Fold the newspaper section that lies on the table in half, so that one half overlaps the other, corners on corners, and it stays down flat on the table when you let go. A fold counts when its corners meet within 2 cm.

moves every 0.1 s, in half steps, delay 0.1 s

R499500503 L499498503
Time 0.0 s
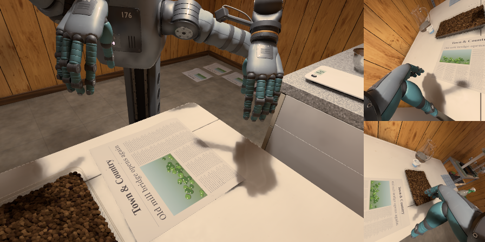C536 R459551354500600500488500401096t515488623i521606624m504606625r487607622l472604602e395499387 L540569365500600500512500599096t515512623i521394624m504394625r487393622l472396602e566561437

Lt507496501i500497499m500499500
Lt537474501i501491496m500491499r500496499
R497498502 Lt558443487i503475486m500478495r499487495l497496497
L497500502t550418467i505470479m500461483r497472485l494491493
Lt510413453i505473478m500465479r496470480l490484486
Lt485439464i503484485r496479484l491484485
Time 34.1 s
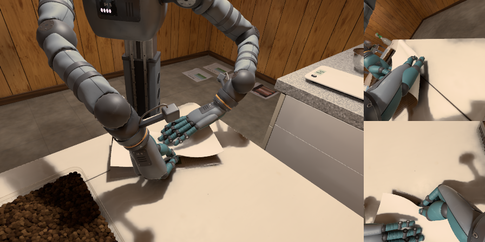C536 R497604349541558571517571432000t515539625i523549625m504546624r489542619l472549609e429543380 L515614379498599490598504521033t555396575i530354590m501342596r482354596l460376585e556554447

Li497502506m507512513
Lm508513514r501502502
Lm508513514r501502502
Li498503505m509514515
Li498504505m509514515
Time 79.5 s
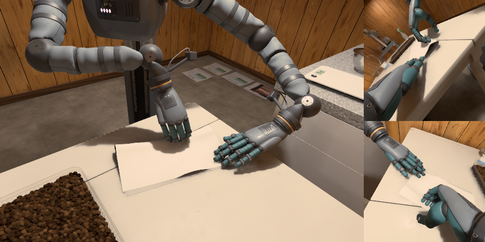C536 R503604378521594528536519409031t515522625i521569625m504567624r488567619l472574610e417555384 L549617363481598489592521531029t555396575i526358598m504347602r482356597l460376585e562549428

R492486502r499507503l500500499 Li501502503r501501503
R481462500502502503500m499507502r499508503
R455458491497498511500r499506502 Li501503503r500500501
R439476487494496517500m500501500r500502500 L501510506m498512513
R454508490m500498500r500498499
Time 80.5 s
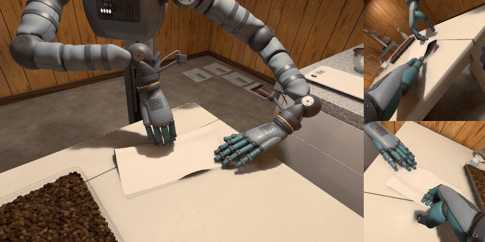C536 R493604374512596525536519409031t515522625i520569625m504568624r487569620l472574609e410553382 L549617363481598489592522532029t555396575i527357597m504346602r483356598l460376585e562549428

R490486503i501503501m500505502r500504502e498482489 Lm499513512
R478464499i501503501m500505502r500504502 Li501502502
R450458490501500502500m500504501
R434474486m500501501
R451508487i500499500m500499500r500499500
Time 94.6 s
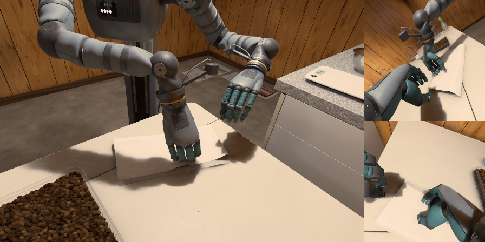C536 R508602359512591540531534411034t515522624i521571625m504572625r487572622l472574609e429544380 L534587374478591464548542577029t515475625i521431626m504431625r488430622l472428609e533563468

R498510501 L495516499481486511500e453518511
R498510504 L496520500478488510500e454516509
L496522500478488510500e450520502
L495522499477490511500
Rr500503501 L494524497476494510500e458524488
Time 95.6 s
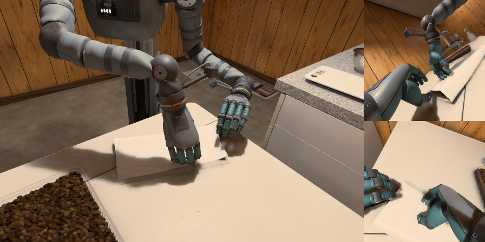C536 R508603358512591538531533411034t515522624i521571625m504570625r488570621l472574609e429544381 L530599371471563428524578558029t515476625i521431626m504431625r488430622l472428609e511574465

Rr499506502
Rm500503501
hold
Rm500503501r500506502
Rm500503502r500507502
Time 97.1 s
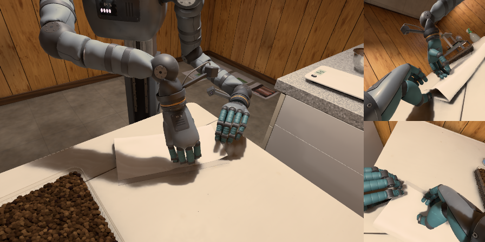C536 R508602358512591538531533411034t515522624i521571625m504571625r488571621l472574609e429544381 L529601365470561427523579557029t515475625i521431626m504431625r488430622l472428609e511577460

L487496473e514500496
Rm499504501r499509502 L490496478e514500496
L495498487e508500498
L497498495e504500500
R497508502
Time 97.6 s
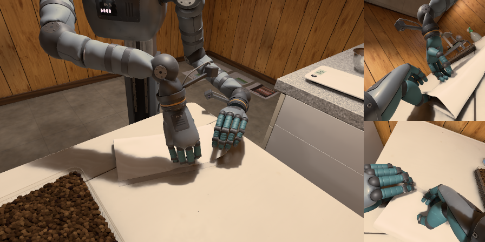C536 R508602359512591538531533411034t515522624i521571625m504571625r487571621l472574609e430544381 L527600360470561427523579557029t515475625i521431626m504431625r488430622l472428609e514577459

hold
hold
Rr500509502
hold
hold
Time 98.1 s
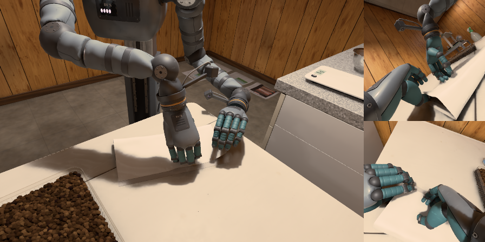C536 R508602359512591539531533411034t515522624i521571625m504571625r487571621l472574609e430544381 L527600360470561427523579557029t515475625i521431626m504431625r488430622l472428609e514577459

Rm500504501r500510502
Lt500497500i500503500m500502500r500502500l500502500
Lt500494500i500506500m500505500r500505500l500505500
Lt500494500i500506500m500505500r500506500l500505500
Lt500494500i500506500m500505500r500506500l500505500
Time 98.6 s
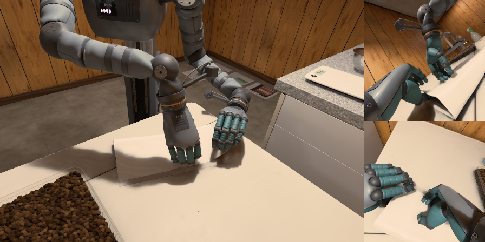C536 R508602359512591539531533411034t515522624i521571625m504571625r488572621l472574609e430544381 L527600360470561427523579557022t515472625i521435626m504434625r488434622l472432609e514577459

Rr499510503 Lt500495500i500506500m500505500r500506500l500505500
Lt500495500i500506500m500505500r500506500l500506500
Lt500495500i500507500m500505500r500506500l501506500
Rm500503501 Lt500494500i500507500m500505500r500506500l501506500
Lt500494500i500507500m500505500r500506500l500506500
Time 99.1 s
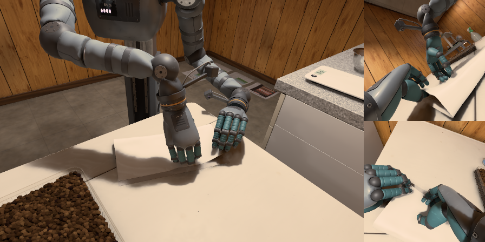C536 R508602358512592538531533411035t515522624i521571625m504572625r488571622l472574609e430544381 L527600360470561427523579557006t515464625i521444626m504442626r488443622l472440609e514577459

Lt500494500i500507499m500506500r500506500l500505500
Lt500493499i500507498m500506499r500506499l500505500
Rr499511502 Lt500492499m500506499r500506499l500506500
Rm500502501 Lt500496499i499504499m500507499
Lt500492498i499505499m501502499
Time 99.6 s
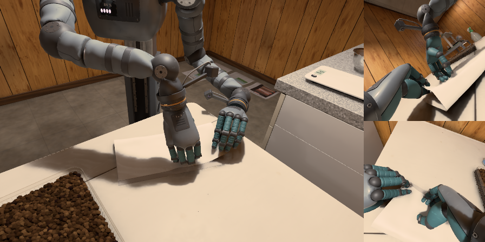C536 R508602358512592538531533411035t515522624i521571625m504572625r488571622l472574609e430544381 L527600360470561427523579557000t515462626i522448626m503448627r488453621l472450610e514577459

Lt501486496i498508497m501504498
Lt502480493i498511496m501504497
Rr499511501 Lt502480493i498513495m500506497
hold
hold
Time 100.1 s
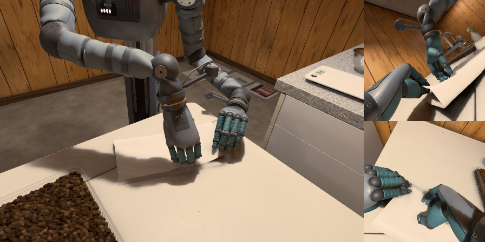C536 R508602358512592538531533411035t515522624i521571625m504572625r488572622l472574609e430544381 L527600360470561427523579557000t514461626i521448626m503448626r488453621l472451609e514577459

hold
Rm500501501
Rr499511502
hold
hold
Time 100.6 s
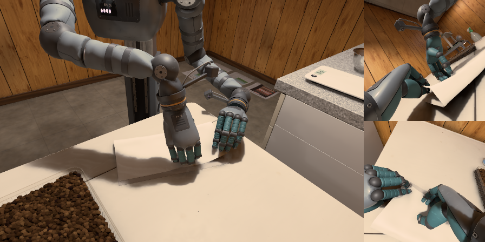C536 R508602358512591538531533411034t515522624i521571625m504572625r488572621l472574609e430544381 L527600360470561427523579557000t514461626i521448626m503449626r488453621l472451609e514577459

L499500503500498500500
L497500502502492508500e494496510
L495498503507484519500e494488522
L493498504511478526500e494484529
L493498504512476528500e492484530
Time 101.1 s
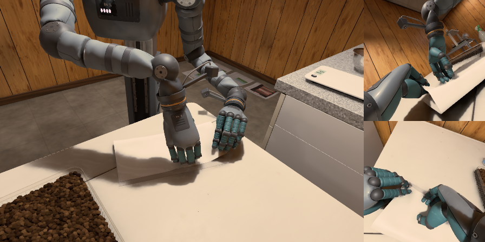C536 R508602358512591538531533411034t515522624i521571625m504572626r488572621l472574609e430544381 L526600360470561427511579561000t514461626i521448626m503449626r488453621l472451609e513575462

L491498505511478526500e486488524
Rm500501500 L490498503511478526500e482490520
L492498502511478526500
L490498503511478526500e488486519
L490498503509478527500e499482522
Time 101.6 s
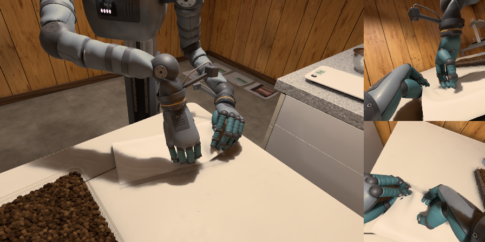C536 R508602358512592538531533411034t515522624i521571625m504572625r488572621l472574609e430544381 L525600361471562427474569568000t514461626i521448626m503449626r488453621l472451609e509571470

L490500503509478527500
L494500501507486517500
Rr499510502 L496500500503494505500
hold
hold
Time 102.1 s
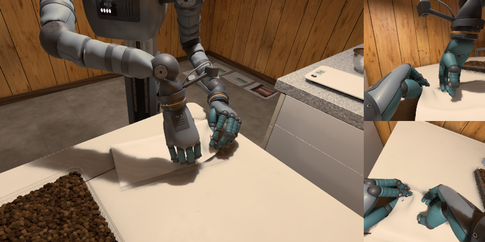C536 R508602358512592538531533411034t515522624i521571625m504572625r488573621l472574609e430544381 L524600362471561427458561567000t514461626i521448626m503449626r488453621l472451609e509569472

hold
hold
Rr499509502
hold
hold
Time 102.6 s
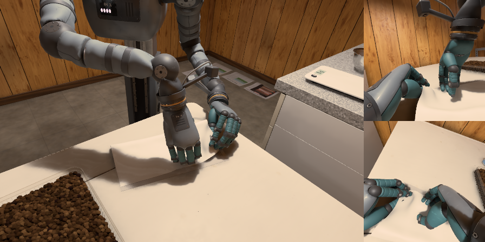C536 R508602358512592538531533411034t515522624i521571625m504572625r488572621l472574609e430544381 L524600361471561427458561567000t514461626i521448626m503449626r488453621l472451609e509569472

L500498500497506495500i499512495
L502498499496510489500t502488496i500506498m501500499r499495501l499495500
L503500498493516481500t501502498i501494499m501491499r500489501l499488501
L506502499490520476500t501512499i500488500m501486500r499478502l500481501
L510502501489522474500t501514499i500484499m500488499r500483501l501487500
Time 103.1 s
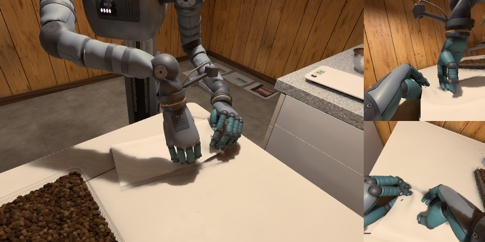C536 R508602358512592538531533411034t515522624i521571625m504572625r487572621l472574609e430544381 L525600361470562427475569568005t515463624i521443626m504441625r487442623l471439610e510570470

L513500506489522474500t501514499i500488500m500491500r500490499l501494499
Rr499509503 L514502512490520476500t500506500i500495500m500496500l501496499
L514502520490516478500t500501500
Rr499509503 L515500526493514483500
Rm500499500 L517498532495512487500
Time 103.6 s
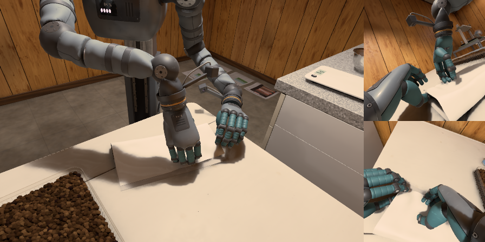C536 R508602358512592538531533411035t515522624i521571625m504572625r488572622l472574609e430544381 L528600364471561426500577564027t515475624i521432626m504433625r487432622l473430609e513572467

Rm500499500 L518496534496510489500
Rr499509502 L517494532498506492500e514486515
R496506505 L512490525499504494500
R496502505 L508486518498504497500
R496498505r499509501 L506482515498504497500
